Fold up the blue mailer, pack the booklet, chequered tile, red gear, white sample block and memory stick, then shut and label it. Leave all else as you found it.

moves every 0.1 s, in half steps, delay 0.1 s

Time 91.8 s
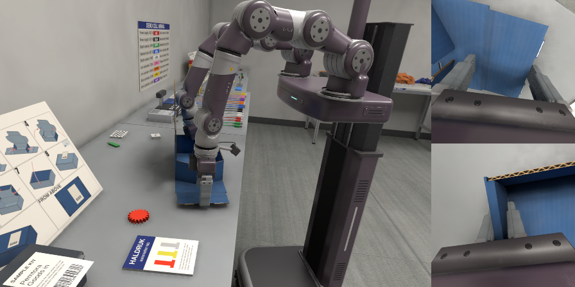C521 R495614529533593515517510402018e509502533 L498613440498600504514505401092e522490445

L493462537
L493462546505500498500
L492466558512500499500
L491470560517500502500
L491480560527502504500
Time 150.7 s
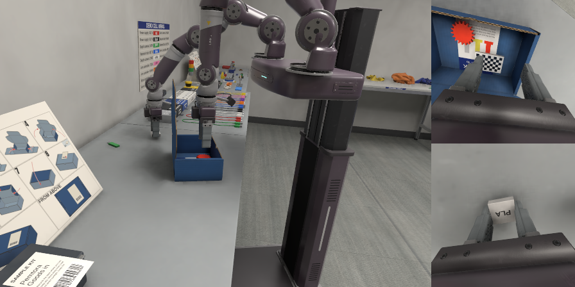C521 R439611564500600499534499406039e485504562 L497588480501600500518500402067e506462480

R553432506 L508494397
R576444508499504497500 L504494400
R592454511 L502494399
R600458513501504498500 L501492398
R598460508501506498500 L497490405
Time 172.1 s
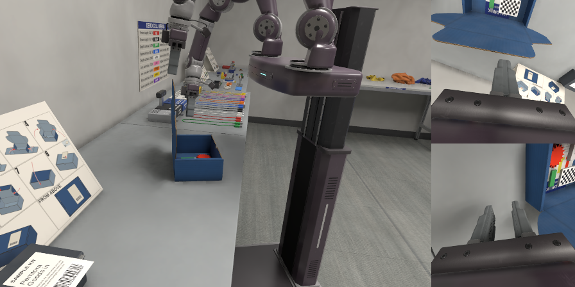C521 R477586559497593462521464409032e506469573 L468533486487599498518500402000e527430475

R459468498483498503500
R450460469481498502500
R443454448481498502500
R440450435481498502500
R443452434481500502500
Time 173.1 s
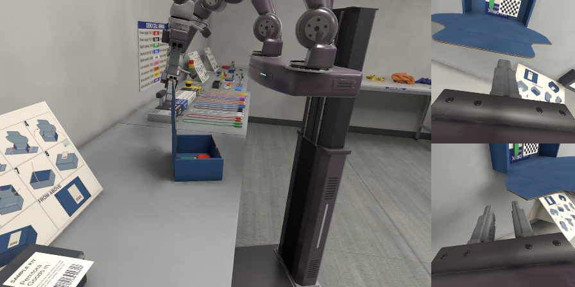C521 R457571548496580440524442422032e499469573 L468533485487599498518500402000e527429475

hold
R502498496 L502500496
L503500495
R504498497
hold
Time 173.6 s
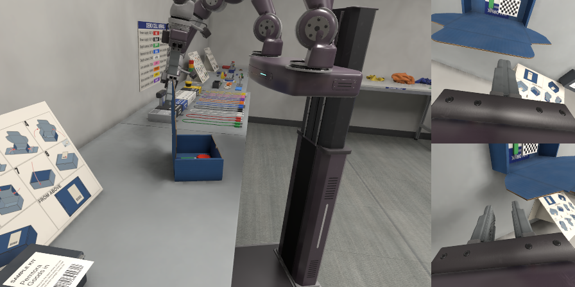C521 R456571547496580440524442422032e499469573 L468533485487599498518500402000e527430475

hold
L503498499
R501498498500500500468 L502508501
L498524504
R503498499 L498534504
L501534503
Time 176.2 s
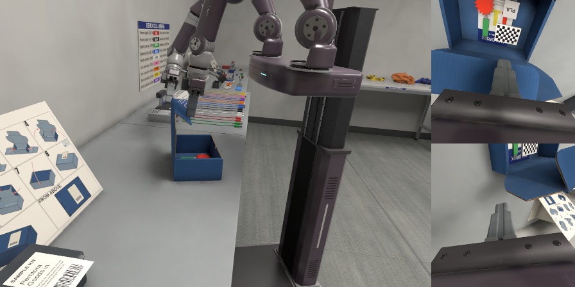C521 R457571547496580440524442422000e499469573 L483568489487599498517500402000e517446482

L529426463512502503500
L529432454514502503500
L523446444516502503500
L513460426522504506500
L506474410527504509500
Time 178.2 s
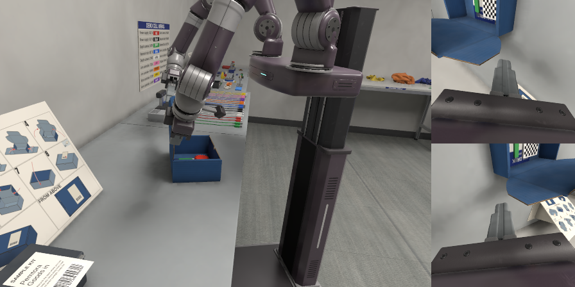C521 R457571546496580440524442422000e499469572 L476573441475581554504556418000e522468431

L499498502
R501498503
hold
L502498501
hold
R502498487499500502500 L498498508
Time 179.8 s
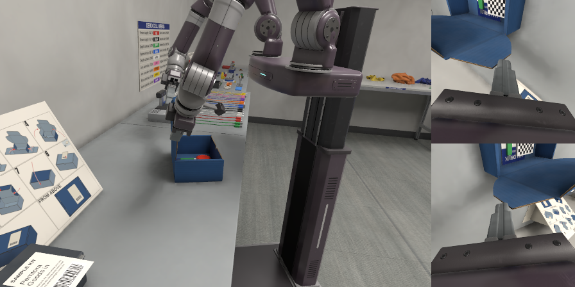C521 R459571537494580440527444422000e501467567 L476572447472581551504555416000e523465436

R544504477505500471500 L534504536503500470500
R548508470511500468500 L536506544500500464500
R550506471516500468500 L535506548498500463500
R551506465519498469500 L532508553495502464500
R542506458518498471500 L524508556492502465500
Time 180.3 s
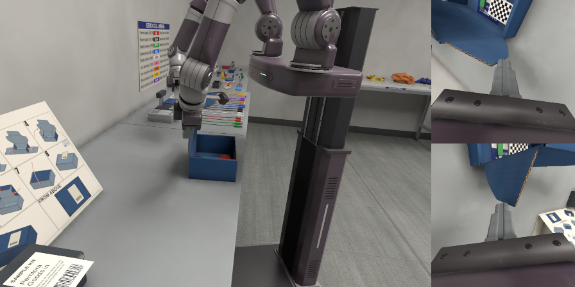C521 R470572532513585449514447416000e499464561 L485573456493586551518552416000e519462441

R527504462520496472500 L515508547490504466500
R510504474524494474500 L504508533487506467500
R502504483527492477500e464512456 L496506518484506468500e477510520
R499504488528492478500e478504476 L495504511482506469500e460520532
R499502493520494485500 L497502507485506477500e464514523
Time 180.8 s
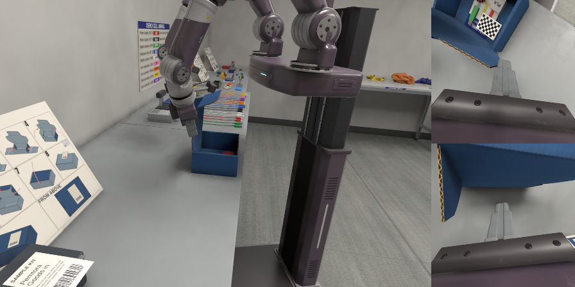C521 R476573524537588470507465407000e492465548 L487575466522588541529534411000e509464451

R501500498508498493500e494512488 Le481508511
hold
R504498502
hold
hold
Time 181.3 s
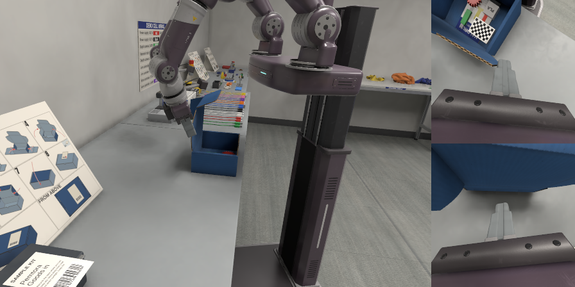C521 R476574523544587479507473404000e491468545 L487576467533588534529525408000e504466454

R497482501496484503536e495486496 L500492491501510503500e500502500
R495466502495468506500 L500488482501522507500
R496462505494464508500 L501486480501526507500
R496462505492464507500 L502484481501524507500
R496464505492464507500 L500480487500526509500
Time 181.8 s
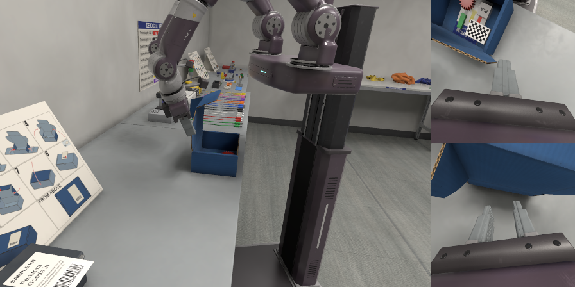C521 R475568523544589484525471408036e491463544 L486574464533589531516527405000e505465453

R499470506494464508500 L502476492500530509500
R500472509494464508500 L504470497502532510500
R501474512493464505500 L502466501502534510500
R502476510493464505500 L501464503500534509500
R502478510494464508500 L501466503502534510500
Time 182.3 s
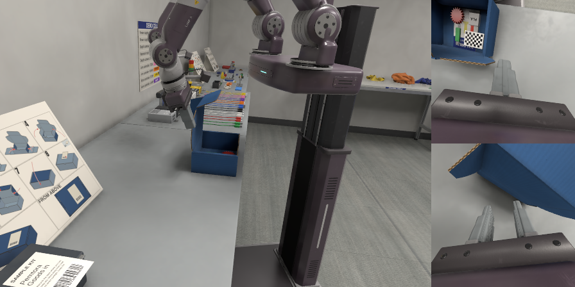C521 R474561525541591491554468422036e492454542 L486568462533591524490528405000e508458456

R502480510494464508500 L503472504502532510500
R506484512495464506500 L505478504500532509500
R506490514495464506500 L502484505500530509500
R506494516492464507500 L503490508503530508500
R507498517492464507500 L502496510503528508500
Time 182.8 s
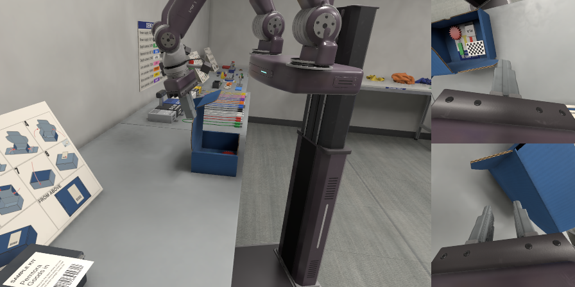C521 R474556528536593500581468451036e495449542 L486560463530595514455526414000e512451460

R507500517494466508500 L502500510500526509500
R507500517494466508500 L502498510500528509500
R510500516494464508500 L502498510501528507500
R510500516494464508500 L504500511501526507500
R510500516494464508500 L502500510502526510500
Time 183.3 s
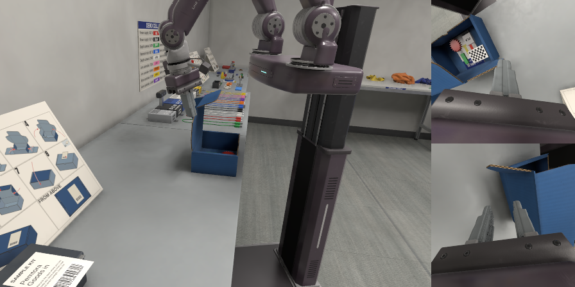C521 R476556533529596504595472484036e499446543 L486560466525596508432523430000e514449463

R507500517494464508500 L502500510502528510500
R508500515494464508500 L502498510500528509500
R508500515492464507500 L502500510501528507500
R508500515492464507500 L501500512503528508500
R508500515494466508500 L501498512502526510500
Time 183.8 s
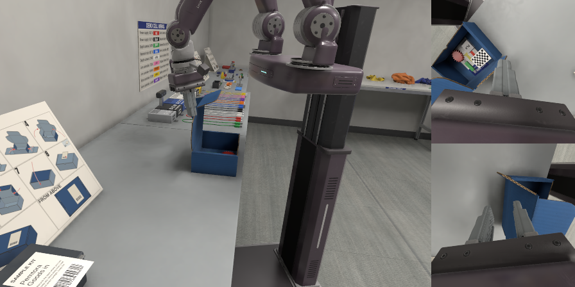C521 R477556537521598506596479516036e503443545 L486560468519598503416518449000e516447466

R508500515495466506500 L502498510502526510500
R508500515495464506500 L502500510500528509500
R508500515494464508500 L502500510500528509500
R508500515494464508500 L502500510503526508500
R509500513494464508500 L501498512503526508500
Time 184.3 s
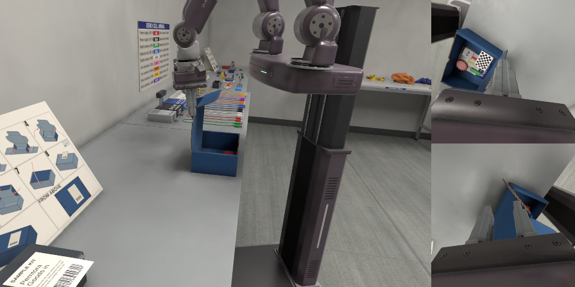C521 R479557541511599505585488552036e506440547 L486561471511599500404510476000e519446469

R509500513492464507500 L501498512500528509500
R509498513492466507500 L502500510500528509500
R509500513494466508500 L501500512503528508500
R507500512494466508500 L501498512503526508500
R505498507496480505500 L504498506502514505500
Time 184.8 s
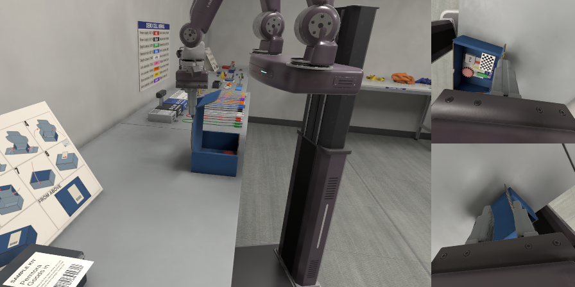C521 R481558545503600500563498578036e510438551 L486561474503600500400503502000e522445470

R504498502499494502500 L504498502499504502500
hold
hold
hold
hold
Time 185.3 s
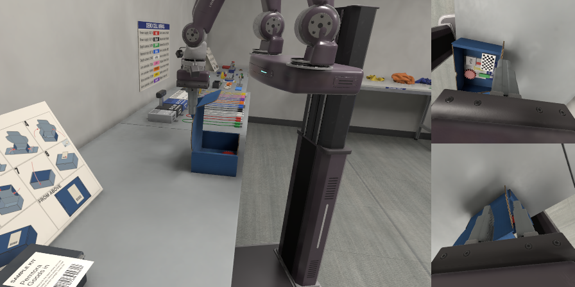C521 R481558546501600499555501584036e511438552 L486561475501600500400501509000e522444471

R504498502 L504498500
R504498500
R504498500 L504500500
hold
L503498499
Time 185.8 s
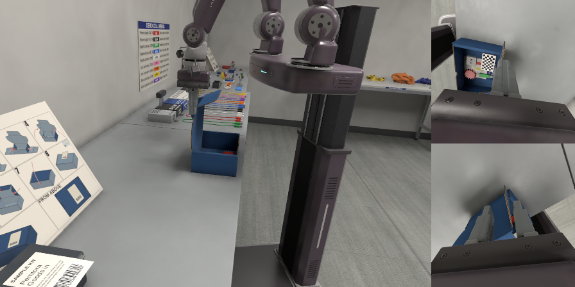C521 R482558546501600499555501583036e511437552 L486561475501600500400501509000e523444471

hold
R504504500e506510501 L504502497502498501536e508508497
R510516503 L507510495
R513526504 L509518495500498500500
R508532502 L506526496
R502538501 L503536499500498500500
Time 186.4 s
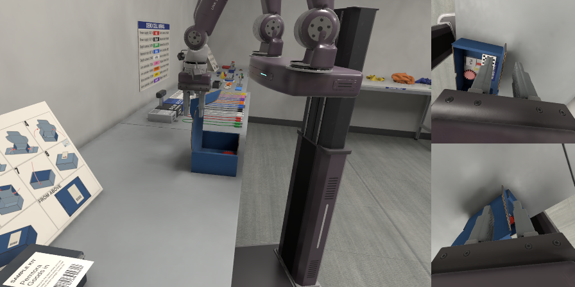C521 R483561547501600499555501583036e510440552 L487563474501600501400500507036e523446470

R502540501 L502538501
R503528499 L503528499
R504512500 L503512499
hold
hold
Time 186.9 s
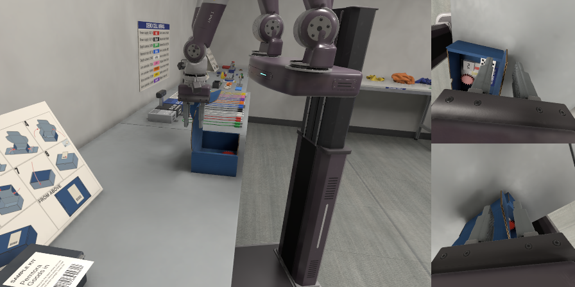C521 R483570547501600499555501583036e505446551 L487571474501600501400501506036e519452471

hold
hold
hold
R499498497 L500498500
L500498500
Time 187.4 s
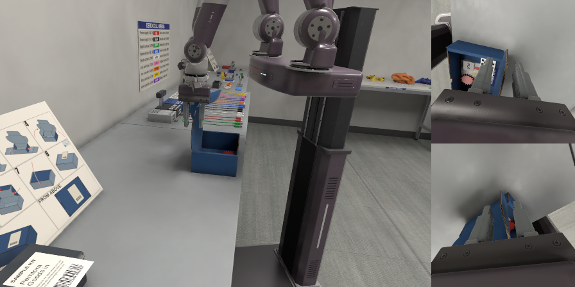C521 R483569547501600499555501583036e505446551 L488571474501600501400501506036e519452471

hold
hold
R502498501500500500464 L502500501500500500464
hold
hold
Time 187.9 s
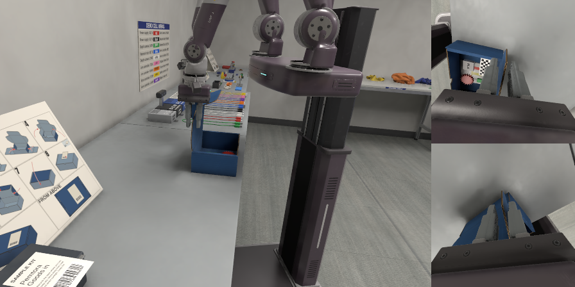C521 R483569547501600499555501583021e505446551 L487571474501600501400501506021e519452471

hold
hold
hold
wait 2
R499500497500512500500 L503498499500496500500
R493500497500528500500 L501498494500490500500
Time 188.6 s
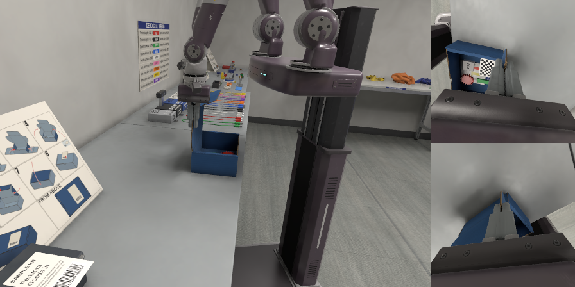C521 R483569547501600498554501584002e505446552 L487571474501600501400501506006e519452471

R489500495502538501500 L497498488500484500500
R486500493502540501500 L496498485500480500500
R483500489503540499500 L496498485499476502500
R479500488503540499500 L497498483499474502500
R478500485504542500500 L495498482500472500500
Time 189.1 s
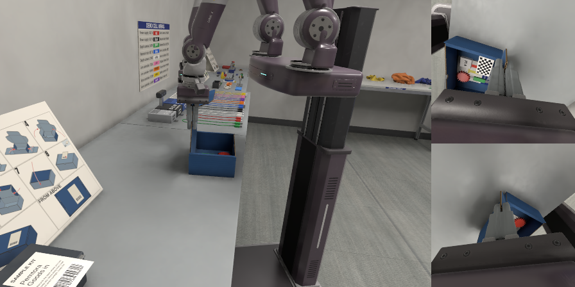C521 R480570546502600497576500565002e503447552 L486571470501600501400501491006e518452468

R477500482504540500500 L494498481500470500500
R477500480504540500500 L494500481500468500500
R475502479504540502500 L495500482500466500500
R477502478504540502500 L494500484498466499500
R478502476504540500500 L494500484500466500500
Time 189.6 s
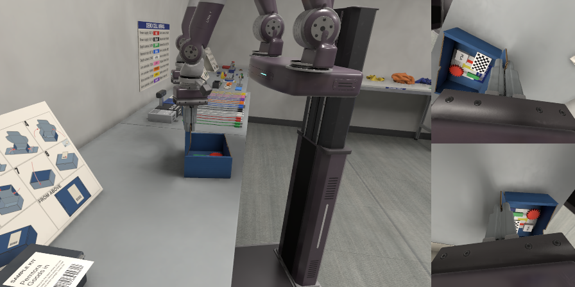C521 R472570541502600497596499529002e500449549 L485571464501600501408501460006e517452465

R481502475504540500500 L495500487500464500500
R485502475504538502500 L496500489500466500500
R489502477504538502500 L497502492500468500500
R494502479502538501500 L497502496500468500500
R500502482502536501500 L498502499500470500500
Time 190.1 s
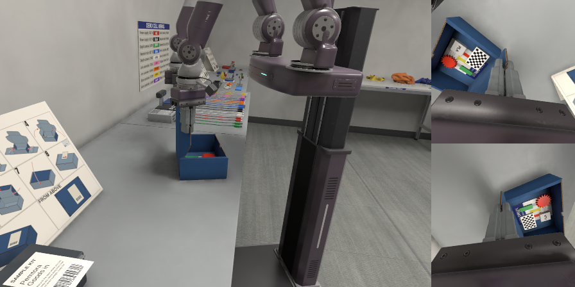C521 R467570536502600498600498492002e498451546 L484571460501600500425501434006e517453462

R504502482502536501500 L501502503500472500500
R510504485502536501500 L502502505500474500500
R514504485502536501500 L504502506500476500500
R516504486500536500500 L505502509500476500500
R516504486501536498500 L506502510500478500500
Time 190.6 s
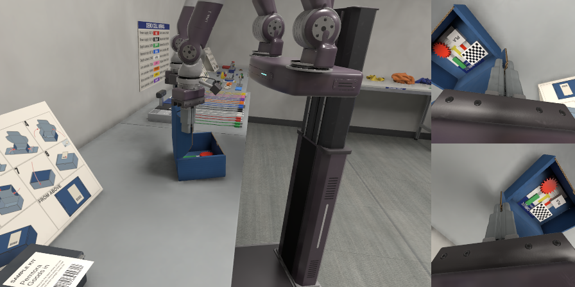C521 R469570533501600498591499458002e499451543 L484571461501600500444500417006e517453463

R516504486501536498500 L506502512500478500500
R519504485501534498500 L506502512502478501500
R519504485501534498500 L506502512502478501500
R517504484501534498500 L504502511500476500500
R512504488499520497500 L501502507500488500500
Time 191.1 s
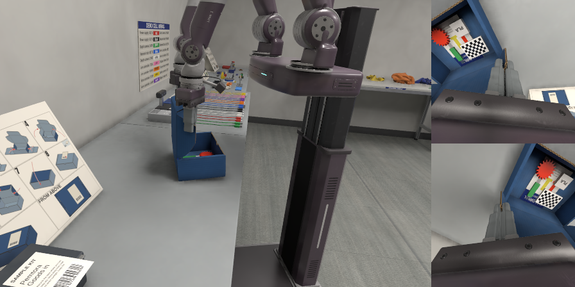C521 R472570530500600499570499428002e500450541 L485571463500600500463500407006e517452464

R502504496499492497500 L496502498501512498500
R496504503498472499500 L493502492500528500500
R494504504500466500500 L492502489500530500500
R494504504500466500500 L492502489500530500500
R493504505500466500500 L492502489500532500500
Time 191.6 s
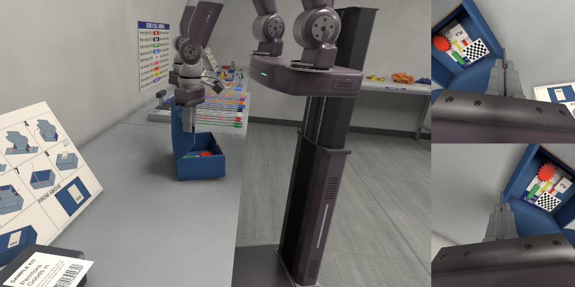C521 R471570531501600499578498437002e500450541 L484571462501600501449501414006e517452463

R493504505500466500500 L490502488499532502500
R493504505500468500500 L493500488499530502500
R496504505500474500500 L494500490500524500500
hold
hold
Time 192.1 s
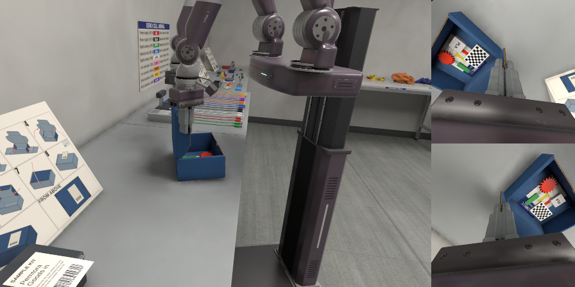C521 R469570532502600498591498458002e498451543 L482571459501600501430501429006e516453462

hold
R502498501500500500500
hold
hold
L502502501
